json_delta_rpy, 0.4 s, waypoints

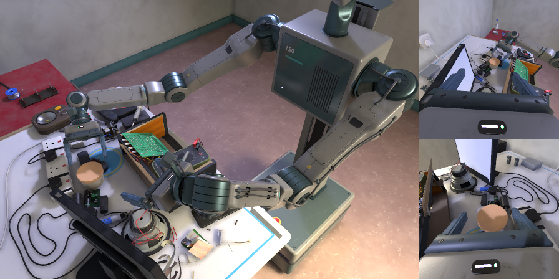R 807 -377 102, 35 79 -50, 91 -41 1, 103. L 777 -7 320, 25 -88 -41, -96 -28 0, 110. Camera 961 447 928, -46 -53 -72, -75 66 -1

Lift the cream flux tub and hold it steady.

{"right": {"position": {"x": -0.1, "y": 0.2, "z": -0.1}, "rotation": {"roll": 0.1, "pitch": 0.1, "yaw": 0.0}}, "left": {"position": {"x": 12.6, "y": -42.9, "z": -12.2}, "rotation": {"roll": 10.2, "pitch": 3.1, "yaw": -1.2}}}
